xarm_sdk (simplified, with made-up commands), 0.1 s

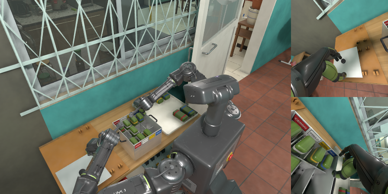R 540 -125 173, 5 -36 -93, 98 -16 12, 38, tips 16 10 124, 15 83 125, 6 44 66, -10 43 57, -22 42 53. L 432 283 218, 1 0 -100, -96 -28 -1, 50, tips 15 -14 124, 24 -79 125, 7 -79 125, -10 -40 66, -22 -39 60. Base. Camera -184 574 1089, 55 -56 -62, -72 -70 -1
right.set_servo_cartesian([540.5, -125.3, 172.8, 172.7, 20.2, 78.1])
right.set_gripper_position(338)
right.move_thumb(15.7, 10.4, 124.3)
right.move_index(15.2, 83.2, 125.5)
right.move_middle(6.3, 44.0, 66.2)
right.move_ring(-9.9, 42.6, 56.9)
right.move_little(-22.0, 41.9, 52.6)
left.set_servo_cartesian([432.1, 283.5, 217.7, -179.1, -0.1, -73.6])
left.set_gripper_position(441)
left.move_thumb(15.0, -14.3, 124.1)
left.move_index(23.9, -79.1, 125.3)
left.move_middle(6.5, -79.1, 125.5)
left.move_ring(-9.8, -40.0, 66.0)
left.move_little(-21.5, -39.0, 59.8)
base.move(0.0, 0.0, 0.0)

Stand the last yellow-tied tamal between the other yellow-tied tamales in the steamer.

right.set_servo_cartesian([548.2, -154.8, 185.2, 171.7, 18.1, 71.0])
right.set_gripper_position(337)
right.move_thumb(15.6, 10.9, 124.3)
right.move_index(15.3, 82.7, 125.5)
right.move_middle(6.3, 44.2, 72.1)
right.move_ring(-9.9, 40.5, 62.1)
right.move_little(-21.0, 39.6, 56.8)
left.set_servo_cartesian([432.2, 283.0, 217.9, -179.1, -0.1, -73.6])
left.set_gripper_position(438)
left.move_thumb(15.1, -14.1, 123.9)
left.move_index(23.8, -79.3, 125.4)
left.move_middle(6.5, -79.2, 125.4)
left.move_ring(-9.8, -39.9, 65.9)
left.move_little(-20.8, -39.0, 59.2)
base.move(0.0, 0.1, 0.0)
